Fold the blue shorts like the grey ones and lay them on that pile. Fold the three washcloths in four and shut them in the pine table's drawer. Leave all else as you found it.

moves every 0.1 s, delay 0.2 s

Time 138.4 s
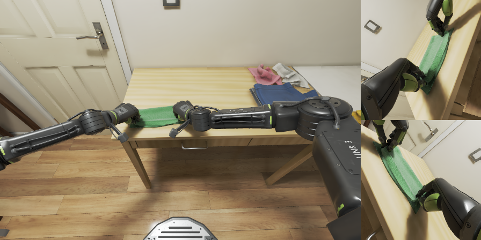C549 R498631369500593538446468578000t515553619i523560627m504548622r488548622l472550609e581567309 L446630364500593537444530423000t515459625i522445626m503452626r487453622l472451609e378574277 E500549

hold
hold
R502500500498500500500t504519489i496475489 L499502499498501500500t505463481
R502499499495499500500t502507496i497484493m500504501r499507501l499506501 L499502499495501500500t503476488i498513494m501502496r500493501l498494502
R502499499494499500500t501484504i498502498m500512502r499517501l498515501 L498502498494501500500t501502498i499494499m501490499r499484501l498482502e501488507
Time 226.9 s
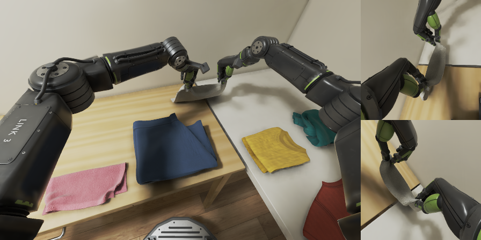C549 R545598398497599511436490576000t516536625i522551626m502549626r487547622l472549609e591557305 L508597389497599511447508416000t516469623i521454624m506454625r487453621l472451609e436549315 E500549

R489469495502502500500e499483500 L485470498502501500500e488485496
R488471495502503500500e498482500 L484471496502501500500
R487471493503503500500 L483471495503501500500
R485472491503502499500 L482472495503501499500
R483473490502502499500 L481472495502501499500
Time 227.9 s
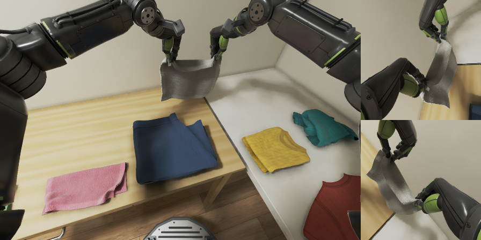C549 R531567392498598520444483581000t516536625i522551626m502549626r487547622l472549609e591541304 L490566388499598520444516419000t516468623i521453624m506453626r487453621l472451609e419535310 E500549

R480479486502502500500 L480479494502501500500
R485484489 L484484495
R489488492501501500500 L488488496501501499500
R495493496 L494493497
R499497498 L498497498500500500500
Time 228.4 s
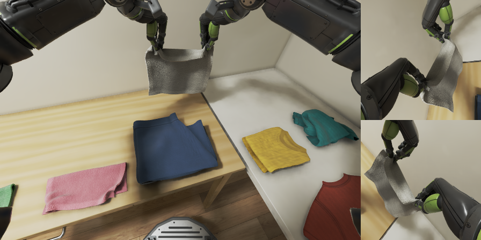C549 R520555385500597524447480582000t516536625i522551626m502549626r487547622l472549609e588533304 L478554385500597524442519421000t516468623i521453624m506453626r487453621l472451609e409531305 E500549

hold
hold
hold
hold
R501499499 L501499498
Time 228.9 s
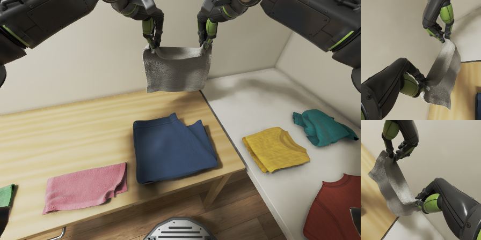C549 R519554384500597524447480582000t516536625i522551626m502549626r487547622l472549609e587533304 L477553384500597524442520421000t516468623i521453624m506453626r487453621l472451609e409531304 E500549

hold
hold
hold
hold
hold
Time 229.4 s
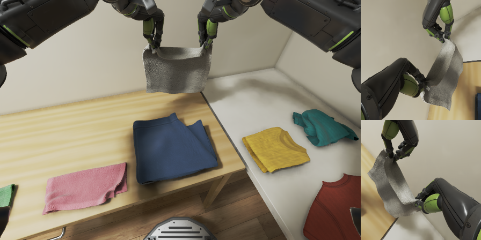C549 R519554384500597524447480582000t516536625i522551626m502549626r487547622l472549609e588533304 L478553384500597524442520421000t516468623i521453624m506453626r487453621l472451609e409531304 E500549

hold
hold
hold
hold
hold
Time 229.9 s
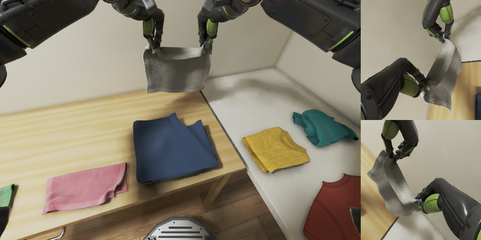C549 R519554384500597524447480582000t516536625i522551626m502549626r487547622l472549609e588533304 L478553384500597524442520421000t516468623i521453624m506453626r487453621l472451609e409531304 E500549

hold
hold
hold
hold
hold
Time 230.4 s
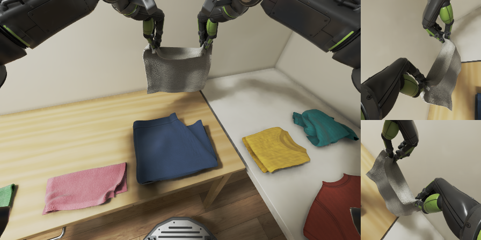C549 R519554384500597524447480582000t516536625i522551626m502549626r487547622l472549609e588533304 L478553384500597524442520421000t516468623i521453624m506453626r487453621l472451609e409531304 E500549

hold
hold
hold
hold
hold
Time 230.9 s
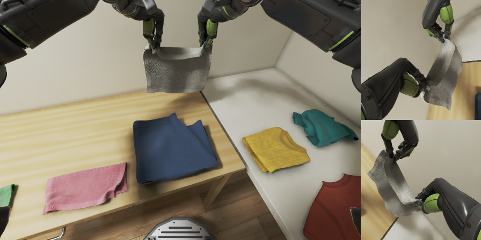C549 R519554384500597524447480582000t516536625i522551626m502549626r487547622l472549609e588533304 L478553384500597524442520421000t516468623i521453624m506453626r487453621l472451609e409531304 E500549

hold
hold
hold
hold
hold
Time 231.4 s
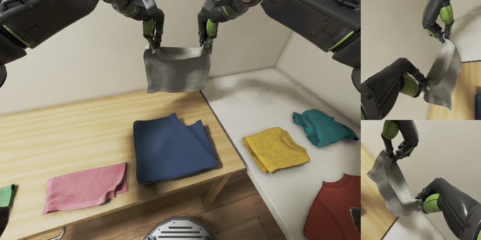C549 R519554384500597524447480582000t516536625i522551626m502549626r487547622l472549609e588533304 L478553384500597524442520421000t516468623i521453624m506453626r487453621l472451609e409531304 E500549

hold
hold
hold
hold
hold
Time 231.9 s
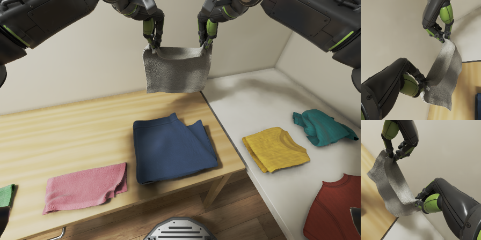C549 R519554384500597524447480582000t516536625i522551626m502549626r487547622l472549609e588533304 L478553384500597524442520421000t516468623i521453625m506453626r487453621l472451609e409531304 E500549

hold
hold
B499503501
B498511504
R499499498 B497520508
B495529512
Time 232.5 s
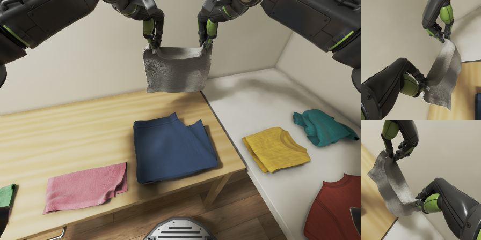C549 R519554384500597524447480582000t516536625i522551626m502549626r487547622l472549609e587533304 L477553384500597524442520421000t516468623i521453625m506453626r487453621l472451609e409531304 E500549

B493537515
B491545517
B490550519
Ri496477488 B489555522
B488559524
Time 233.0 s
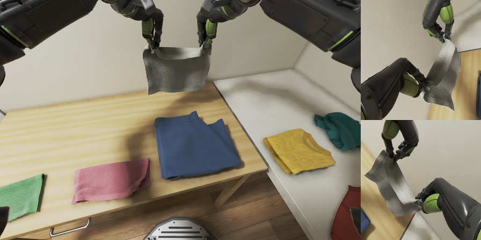C549 R519554384500597524447480582000t516536625i522551626m502549626r487547622l472549609e590533304 L477553384500597524442520421000t516468623i521453624m506453626r487453621l472451609e411531305 E500549

B488562525
B487564525
B487563525
B487562525
B488559524
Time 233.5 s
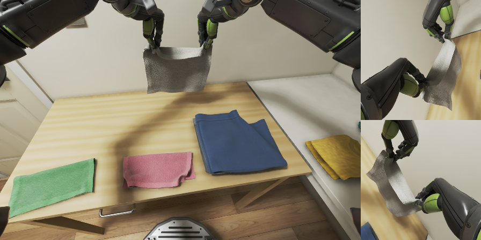C549 R519554384500597524447480582000t516537625i522552626m502549626r487547622l472549609e592533304 L478553384500597524442520421000t516468623i521453624m506453626r487453621l472451609e413531305 E500549

B489556522
B491551520
B492545518
B493538515
B494530511
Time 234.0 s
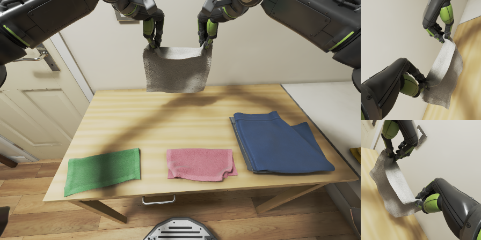C549 R520554384500597524447480582000t516537625i522552626m502549626r487547622l472549609e592533304 L478553384501597524442520421000t516468623i521453624m506453626r487453621l472451609e413531306 E500549

B496522508
B497512505
hold
hold
hold
